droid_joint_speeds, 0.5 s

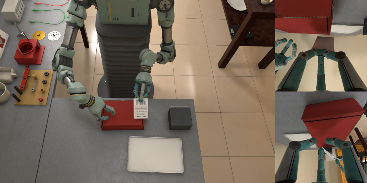R joints 53 20 -37 81 106 -113 -66, 582 -71 139, 6 52 -85, -81 53 27, 29, tips 0 -22 147, 19 11 146, -20 11 146. L joints 11 13 -31 135 17 -91 -2, 506 98 160, 89 -16 -42, -9 85 -52, 0, tips 0 7 146, 5 -2 145, -7 -4 147. Torso joints 488. Base. Camera 1035 40 1236, -47 3 -88, 1 100 4

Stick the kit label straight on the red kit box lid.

[0.00, 0.00, 0.00, 0.00, 0.00, 0.00, 0.00, 0.79, 0.000, 0.000, 0.000, 0.000, 0.000, 0.000, 0.000, 0.000, 0.000, 0.06, -0.34, -0.25, -0.27, -0.35, 0.01, 0.03, 1.00, 0.000, 0.000, 0.000, 0.000, 0.000, 0.000, 0.000, 0.000, 0.000, 0.000, 0.000, 0.000, 0.000]
